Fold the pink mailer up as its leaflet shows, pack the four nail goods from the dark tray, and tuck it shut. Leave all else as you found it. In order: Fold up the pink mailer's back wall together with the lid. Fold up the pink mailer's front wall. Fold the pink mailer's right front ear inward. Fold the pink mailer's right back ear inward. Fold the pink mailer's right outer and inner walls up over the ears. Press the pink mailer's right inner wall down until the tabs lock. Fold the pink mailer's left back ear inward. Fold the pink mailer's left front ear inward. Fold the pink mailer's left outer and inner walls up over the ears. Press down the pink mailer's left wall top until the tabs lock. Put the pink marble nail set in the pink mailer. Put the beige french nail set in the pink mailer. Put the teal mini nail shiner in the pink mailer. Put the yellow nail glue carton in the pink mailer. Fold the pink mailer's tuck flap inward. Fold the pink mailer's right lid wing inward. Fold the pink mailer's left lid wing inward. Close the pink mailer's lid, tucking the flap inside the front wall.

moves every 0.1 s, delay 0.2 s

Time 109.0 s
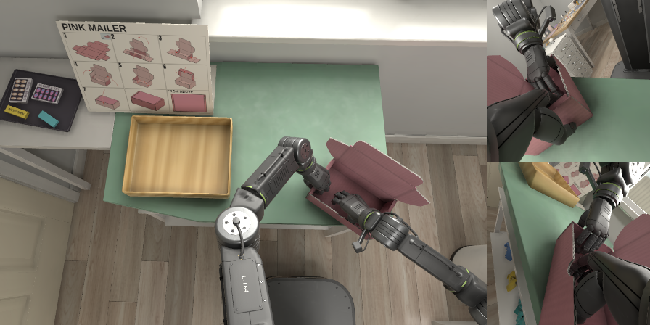C574 R574757286499600501448498585055t513507604i517573605m504574606r489574602l477574592e647714220 L552757305500600500415500553004t514460601i519445604m503443603r490441601l477442591e496685263

R502436499 Lm500506498r500505499l501504500
R502445497t500499500e508484521
R503461497500501500500e511484517 L492499497500498500500i499522491m501508497l501505499
R506476497501502501500t500499500e514486510 L483500495500495500500t502474483i499524490r501504499
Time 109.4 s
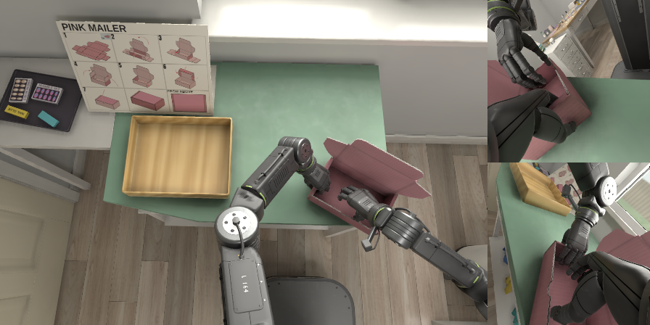C574 R574738286499600501448498585054t513507604i517573605m504574606r489574602l477574592e649710225 L552757305500600500415500552003t515459601i518443605m503443603r489443602l477444592e496685263

R508487497502503503500e514491502 L470500493500492500500e467497493
R508493497503503504500 L461500491500490500500
R508495497504504504500 L453500489500488500500t499472482i494522491l500502500
R508495497504504504500 L449500488500487500500
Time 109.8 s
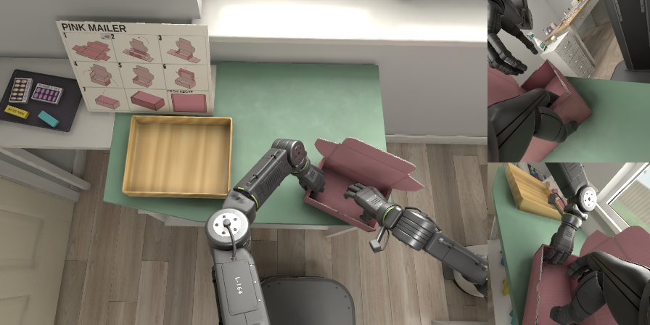C574 R576732286497600503450495586054t513506604i517573605m504574606r489574602l477574592e653706226 L545757304500600500412500547003t517460602i523445605m504444603r490444602l479445591e488684261

R509495497503504503500 L445500487500486500500
R510494498503504504500 L443500487500486500500i502524490m500508497r500503499l499500500
R523490500506510504500 L442500487500485500500e455492473
R541483502509519506500 L443500487500486500500e459491473
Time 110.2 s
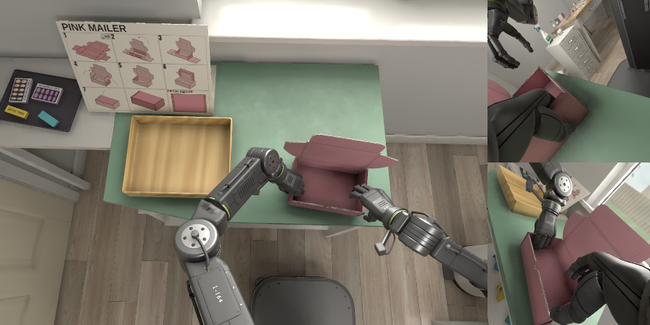C574 R579731285493599507454490588054t513506604i517573605m504574606r489574602l477574592e656706223 L529757300500600500406500533003t514459602i516443605m503444603r490446601l478447591e472683254

R558477506512526507500 L445500487500486500500t499470480i492522490l500501500e464491474
R567474508514530508500 L449501487500487500500t501468479i491519492m500506498l501503499e469492474
R570474512515532508500 L454501489500488500500
R570475516515533508500e518493462 L460501491499490500500
